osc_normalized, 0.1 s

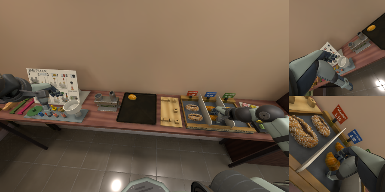R 383 -520 25, 0 -1 -100, 95 -30 0, 50, tips 13 8 105, 18 70 106, 3 70 105, -10 71 102. L 458 250 280, 0 1 -100, -100 0 0, 81, tips 13 10 103, 18 -89 104, 3 -89 105, -11 -90 102. Base. Camera 131 -19 581, 68 -16 -71, -23 -97 0

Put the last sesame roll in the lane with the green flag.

[0.003, -0.002, 0.031, 0.000, 0.000, 0.000, -0.23, 0.000, 0.000, 0.000, 0.000, 0.000, 0.000, 0.000, 0.000, 0.000, 0.000, 0.000, 0.000, 0.000, 0.000, 0.000, 0.000, 0.000, 0.000, -1.00, 0.000, 0.000, 0.000, 0.000, 0.000, 0.000, 0.000, 0.000, 0.000, 0.000, 0.000, 0.000, 0.000, 0.000, 0.000]
